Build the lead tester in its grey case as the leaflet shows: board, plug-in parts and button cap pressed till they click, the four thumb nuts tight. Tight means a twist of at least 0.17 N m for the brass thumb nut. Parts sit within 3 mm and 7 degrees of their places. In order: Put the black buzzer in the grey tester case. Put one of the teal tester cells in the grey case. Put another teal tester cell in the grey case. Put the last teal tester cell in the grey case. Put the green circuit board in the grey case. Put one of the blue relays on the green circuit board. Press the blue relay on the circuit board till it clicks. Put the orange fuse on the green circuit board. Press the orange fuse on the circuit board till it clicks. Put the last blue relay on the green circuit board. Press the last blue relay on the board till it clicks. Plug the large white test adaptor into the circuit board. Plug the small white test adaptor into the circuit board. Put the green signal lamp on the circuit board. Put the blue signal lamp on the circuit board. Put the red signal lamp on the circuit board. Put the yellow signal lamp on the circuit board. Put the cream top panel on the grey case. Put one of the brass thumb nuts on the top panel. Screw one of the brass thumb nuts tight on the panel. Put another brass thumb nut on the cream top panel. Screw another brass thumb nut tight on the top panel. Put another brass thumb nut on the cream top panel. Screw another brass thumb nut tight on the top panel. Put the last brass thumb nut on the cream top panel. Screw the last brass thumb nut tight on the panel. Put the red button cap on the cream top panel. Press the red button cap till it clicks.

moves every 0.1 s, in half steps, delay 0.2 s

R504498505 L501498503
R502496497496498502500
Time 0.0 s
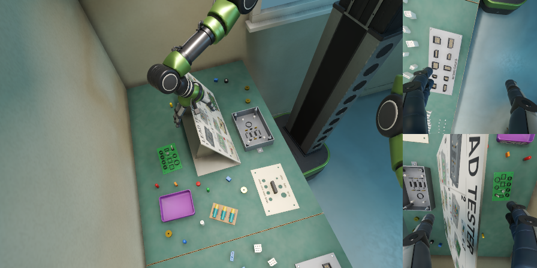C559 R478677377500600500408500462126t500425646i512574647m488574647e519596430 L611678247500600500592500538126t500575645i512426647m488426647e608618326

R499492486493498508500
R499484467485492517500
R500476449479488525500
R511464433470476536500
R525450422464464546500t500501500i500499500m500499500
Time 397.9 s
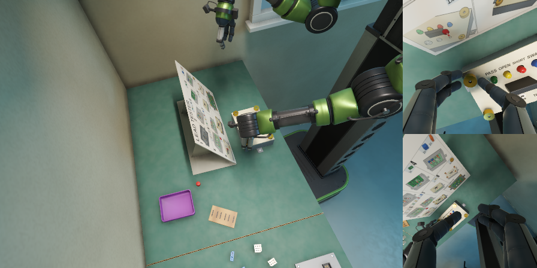C559 R509648442500600500542500591029t500476645i512523646m488523647e593630446 L530718369501600499506501600028t500523646i512478647m488478647e606625347

L502498501500368504500
L502498501500380504500t500499500i500501500m500501500
L500498500500394504500t500495500i500506500m500505500
L500498500500404504500
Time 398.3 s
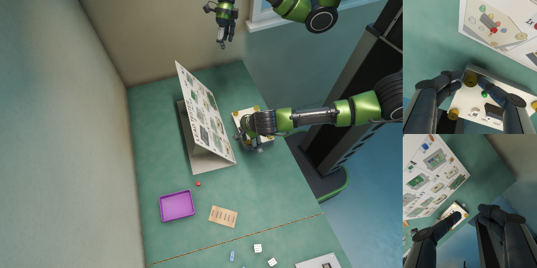C559 R510648442500600500542500591029t500476645i512523646m488523647e593630446 L530718369502600499432502573027t500523646i512478647m488478647e620629347

L499498502500430504500t500500499i500506500m500505500
L501498503501460503500t500501500i500506500m500505500
Lt500501500m500505500
Lt500496499i500503499m500502499
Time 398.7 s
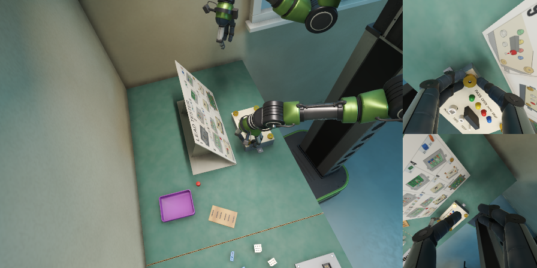C559 R509648442500600500542500591029t500476645i512523646m488523647e593630446 L530718369501600500407501536020t500521645i512485647m488483647e624629347

Lt500489496i500507496m500506497
Lt500484494i500511495m500510495
L502500501500516500500t500484493i500513494m500512495
L503498499500542500500t500485494
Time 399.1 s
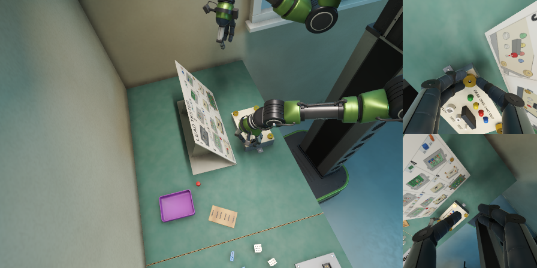C559 R509648442500600500542500591029t500476645i512523646m488523647e593630446 L530718369501600500406501534015t500518644i512486646m488485646e624629347

R504498500 L504498500500572500500
L503498499502596501500
L503498499502610501500
L503498499502624501500
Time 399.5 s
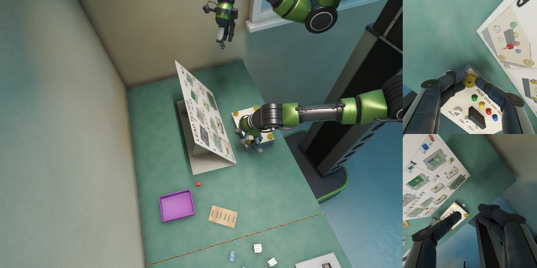C559 R509648442500600500542500591029t500476645i512523646m488523647e593630446 L530718369501600499423501564015t500518644i512487646m488486646e622629347

L503498499502636501500
L503498499503646499500
L503498499501648498500
L503496499501648498500
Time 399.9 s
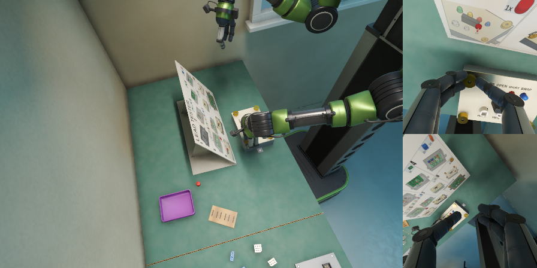C559 R510648442500600500542500591029t500476645i512523646m488523647e593630446 L530718370499600499489501599014t500518644i512487646m488486646e610627347

L501496498501648498500
L501496498501650498500
L501496498499650497500
L501496498498648499500
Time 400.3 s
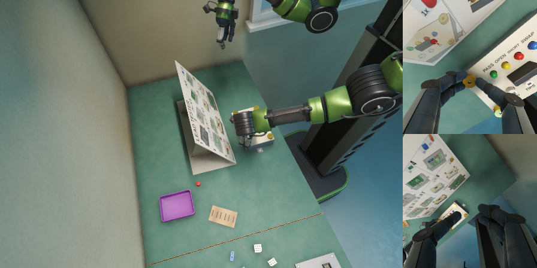C559 R510648442500600500542500591029t500476645i512523646m488523647e593630446 L530718370499600500570501572014t500518644i512487646m488486646e593620349

L501496498498648499500
L501496498498648499500
L501496498498650499500i500511496
L501496498497650501500
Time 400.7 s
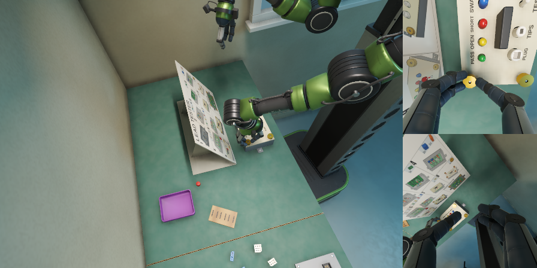C559 R510648442500600500542500591029t500476645i512523646m488523647e593630446 L530718370499600501600501492014t500518644i512487646m488486646e583613356

L501498498497650501500
L500498500496648502500
L500498500496648502500
L500496500496648502500
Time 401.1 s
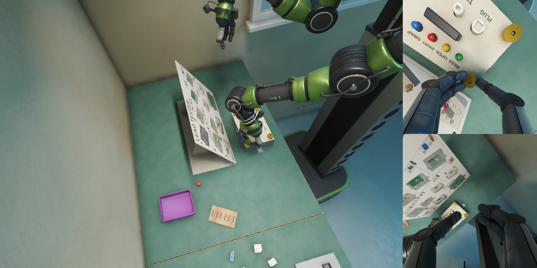C559 R510648442500600500542500591029t500476645i512523646m488523647e593630446 L530718370500600502557501418014t500518644i512487646m488486646e590617360

L500496500499650502500
L500498500499650502500
L500498500498650503500
L500498500500650504500
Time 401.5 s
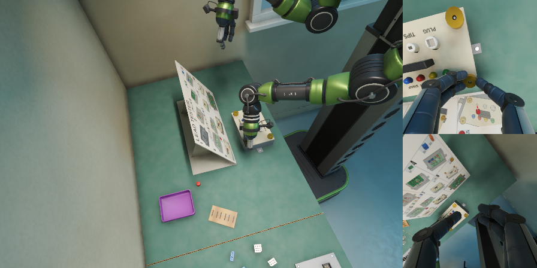C559 R510648442500600500542500591029t500476645i512523646m488523647e593630446 L530718369502600501474502404014t500518644i512487646m488486646e606624357

L500496500500646504500
L500496500500628504500
L500496500500596504500t500488496i500508497m500508497
L500496500500536504500t500496499i500503499m500503499
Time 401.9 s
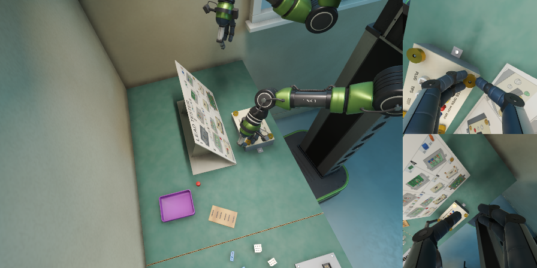C559 R510648442500600500542500591029t500476645i512523646m488523647e593630446 L530718369502600500410502456014t500518644i512487646m488486646e620628350

L502498501501474503500t500501500i500499500m500499500
L502498501502416501500t500502500i500498500m500498500
L501498503502380501500t500503500i500497500m500497500
L500498500499360502500
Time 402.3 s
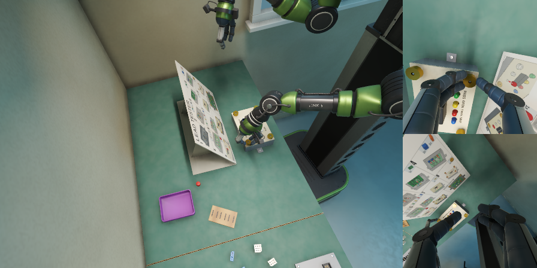C559 R510648442500600500542500591029t500476645i512523646m488523647e593630446 L530718369501600500410501456019t500521645i512485646m488484646e620629350

L500498500497354501500
L501498498497352501500
L501498498498352499500i500495500m500497500
L501496498499352497500
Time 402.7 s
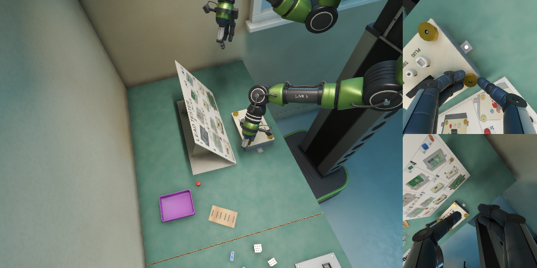C559 R510648442500600500542500591029t500476645i512523646m488523647e593630446 L530718370500600501473501404023t500522645i512483646m488482646e607625356

L501496498499352497500
L504496498499352497500m500498500
L504496498499352497500
L504496498502352497500t500500501
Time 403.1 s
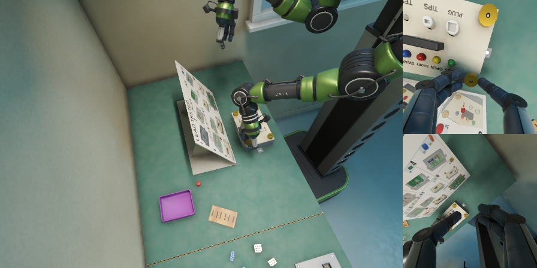C559 R509648442500600500542500591029t500476645i512523646m488523647e593630446 L529718370499600500557501418027t500523645i512479646m488479646e590617360

L504496498501352498500
L504498498501352498500
L504498498503352499500t500499500
L504498498503352499500
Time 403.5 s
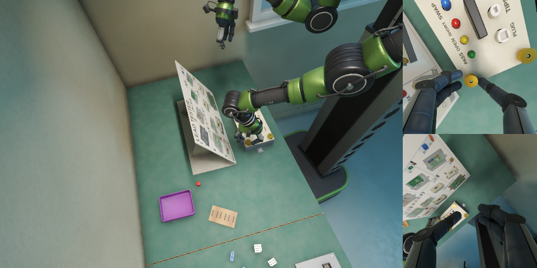C559 R509648442500600500542500591029t500476645i512523646m488523647e594630446 L529718370499600499600501491027t500523646i512479646m488478646e582613356

L505498499503352499500
L503498499502352501500
L503500499502352501500
L503500499502352501500
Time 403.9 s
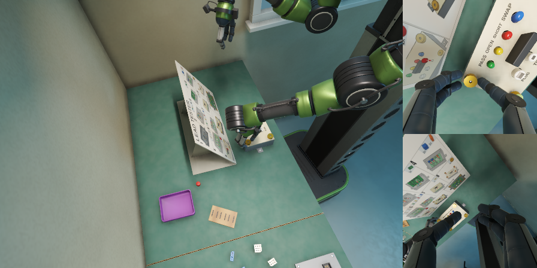C559 R510648442500600500542500591029t500476645i512523646m488523647e594630446 L530718369500600499570501571027t500523646i512479646m488478646e592619349

L504500500502352504500
L503498499501352503500t500501500
L503498499501354503500
L503498499501364503500
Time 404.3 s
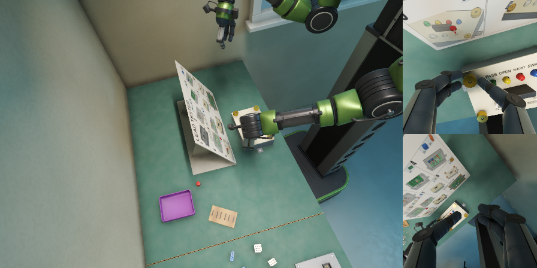C559 R510648442500600500542500591029t500476645i512523646m488523647e593630446 L530718369501600499490501600027t500523646i512479646m488478646e609626347

L503498499500376504500
L500498500499390506500t500495500i500505500m500506500
L500498500499402506500m500510500
L499498502500422504500t500495500m500504500
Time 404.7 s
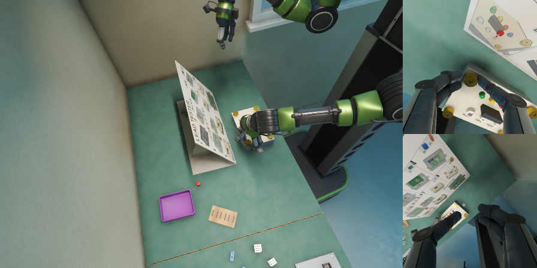C559 R510648442500600500542500591029t500476645i512523646m488523647e593630446 L530718369502600500424502565026t500523646i512479646m488479646e621629347

L502498501501452503500t500501499i500505500m500504500
Li500505500m500499500
Lt500497499i500501500m500501500
Lt500491498i500503498m500504498
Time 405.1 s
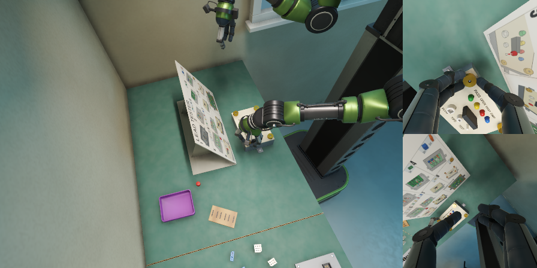C559 R510648442500600500542500591029t500476645i512523646m488523647e593630446 L530718369501600500406500535020t500521645i512485647m488484647e624629347

Lt500490498i500504498m500506498
Li500505498m500507498
Lt500489496i500507497m500508497
L503498499500520500500t500487495i500509496m500510496
L503498499500546500500
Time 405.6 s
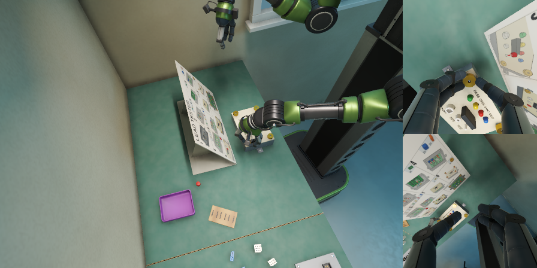C559 R509648442500600500542500591029t500476645i512523646m488523647e593630446 L530718369500600500406500534016t500518645i512485646m488485646e624629347

L504498498500574500500t500486495i500510497m500510497
L503498499500594500500t500484494i500511496m500511496
L501498498500610500500t500482492i500512495m500513495
L501498498502624501500t500481492i500512495
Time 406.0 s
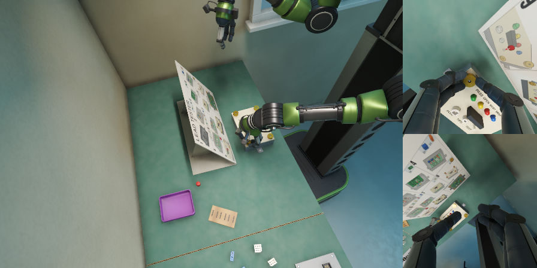C559 R510648442500600500542500591029t500476645i512523646m488523647e593630446 L530718369501600499419501559015t500518645i512486646m488486646e622629347

L501498498502634501500
L501498498503640499500
L501498498503642499500
L499498497501642498500
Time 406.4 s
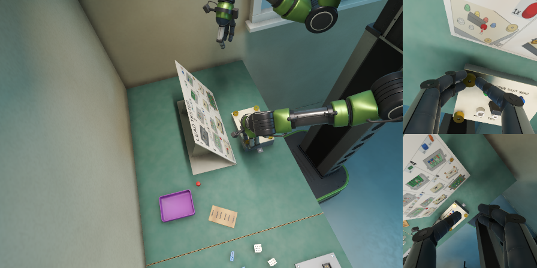C559 R510648442500600500542500591029t500476645i512523646m488523647e593630446 L530718370500600499479501598014t500518645i512486646m488486646e611627347

L499498497501640498500
L499498497501640498500
L500496500501640498500
L500496500498642499500
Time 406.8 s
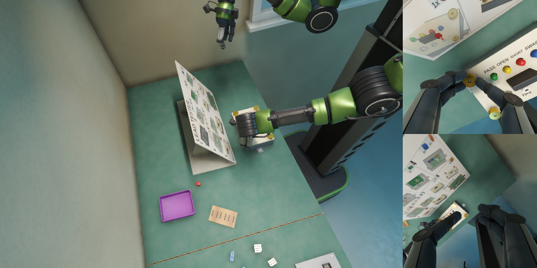C559 R510648442500600500542500591029t500476645i512523646m488523647e593630446 L530718370499600499558501581014t500518645i512486646m488486646e594620349

L500496500498642499500
L500496500498642499500
L500496500498640499500
L500498500498640499500
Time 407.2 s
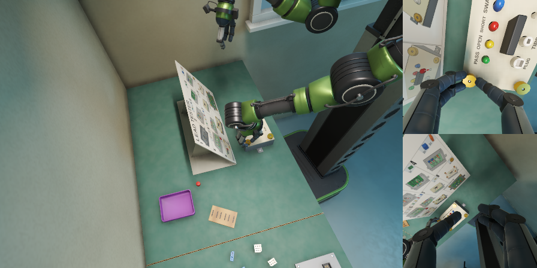C559 R510648442500600500542500591029t500476645i512523646m488523647e593630446 L530718369499600500599501512014t500518645i512486646m488486646e583614355

L500498500498640499500
L500498500498642499500
L500498500500642500500
L502498501499642502500
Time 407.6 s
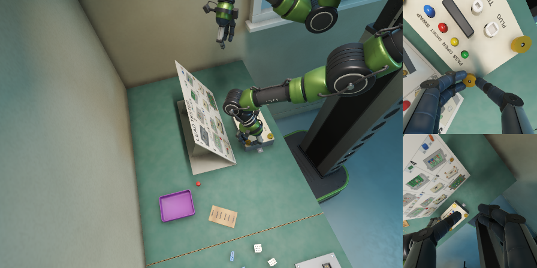C559 R510648442500600500542500591029t500476645i512523646m488523647e593630446 L530718369500600501576501435014t500518645i512486646m488486646e587615360

L502498501499642502500
L502498501498642503500
L502498501499634502500
L502496501499614502500
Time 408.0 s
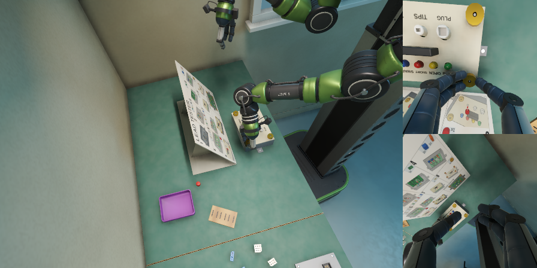C559 R510648442500600500542500591029t500476645i512523646m488523647e593630446 L530718369501600501503501400014t500518645i512486646m488486646e602623358

L502496501499586502500
L502498501499550502500
hold
hold
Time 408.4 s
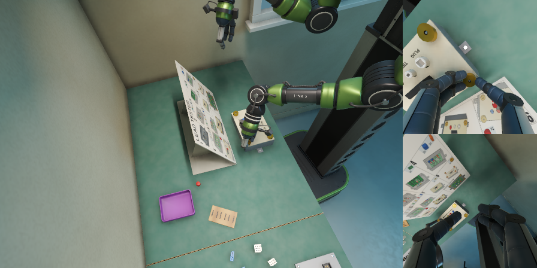C559 R510648442500600500542500591029t500476645i512523646m488523647e593630446 L530718369501600500443501418014t500518645i512485646m488486646e612627354

hold
L503498499501528503500
L503498499501552503500
L503496499499550502500
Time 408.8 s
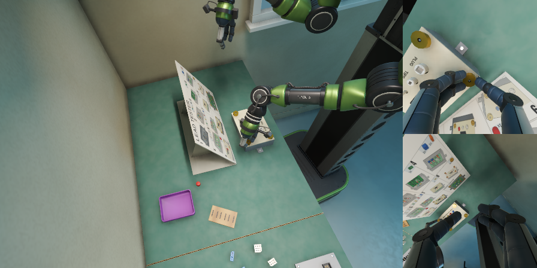C559 R509648442500600500542500591029t500476645i512523646m488523647e593630446 L530718369501600500438500421014t500517645i512485646m488487646e614627353

hold
L503498499500510500500
hold
hold
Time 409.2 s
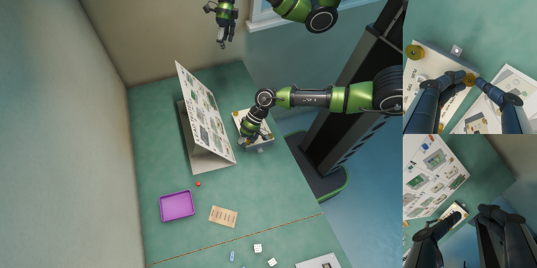C559 R510648442500600500542500591029t500476645i512523646m488523647e593630446 L530718369500600499422500438015t500517645i512485646m488487646e617628352

L504498500500536500500
L503498499500566500500
L503498499502562501500
L503498499501536503500
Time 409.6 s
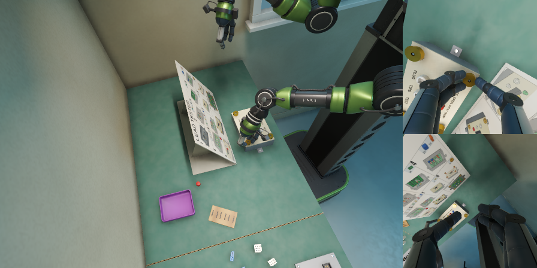C559 R509648442500600500542500591029t500476645i512523646m488523647e593630446 L530718370501600500416500446015t500517645i512485646m488487646e619628351

hold
Lt500482492i500516494m500510496
hold
Lt500486494i500512496m500507497
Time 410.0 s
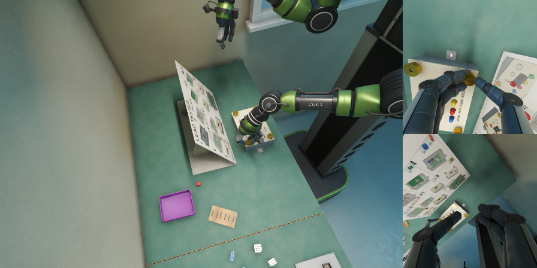C559 R510648442500600500542500591029t500476645i512523646m488523647e593630446 L529718370500600500406500466014t500517645i512484646m488488645e621629350

Lt500495498i500504499m500502499
Lt500501500i500499500m500499500
Lt500502500i500498500m500498500
Lt500503500i500497500m500497500
Lt500503500i500496500m500496500
Lt500503500
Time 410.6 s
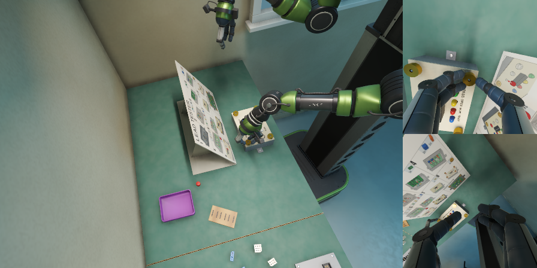C559 R510648442500600500542500591029t500476645i512523646m488523647e593630446 L530718370500600500406500466019t500519645i512482647m488486646e622629349

hold
L503494499t500499500
L503472499t500499500m500497500
L503448495500494500500t500500501m500496501
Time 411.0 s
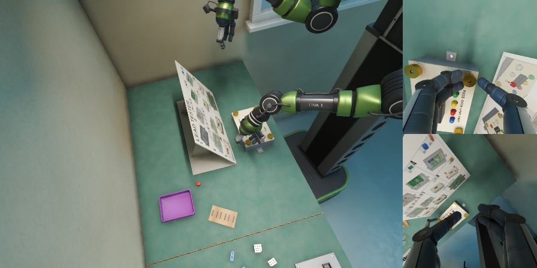C559 R510648442500600500542500591029t500476645i512523646m488523647e593630446 L530718369500600500406500466025t500522645i512478647m488482646e622629349

L505432473501462498500t500502501
L509430442501426498500t500497501i500504500m500501501
L509440422500398500500t500497499i500503499m500502499
L510452413500386500500t500497500i500503500m500503500
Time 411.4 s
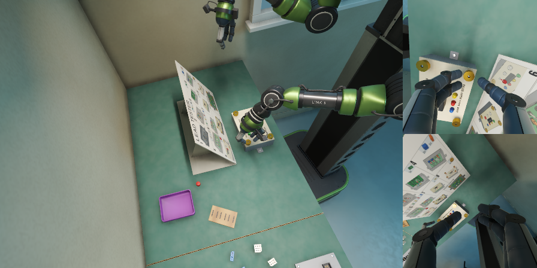C559 R510648442500600500542500591029t500476645i512523646m488523647e593630446 L530709366500600500414501449026t500522646i512479647m488479647e624629348

L508464412498380499500t500495498i500503499m500504499
L508472416498380499500t500499500i500501500m500501500
L508476419498380499500
L509478422498380499500t500502501
